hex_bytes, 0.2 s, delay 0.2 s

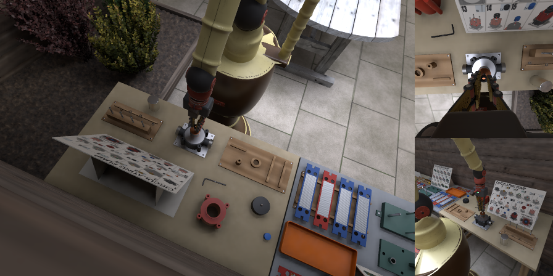R 25 806 428, -1 100 0, -92 -1 39, 15. Base. Camera 1756, 8 91 42, 100 -8 0

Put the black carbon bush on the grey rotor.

806814806800800800EFD800800800
